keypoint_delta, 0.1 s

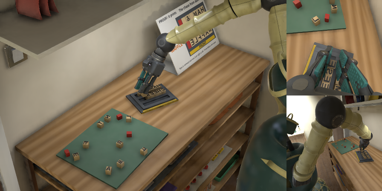R 0 1067 1485, -44 86 -26, -51 0 86, 21. Base. Camera 1150, 0 60 80, 100 0 0

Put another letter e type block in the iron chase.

R500504501496499506504500492
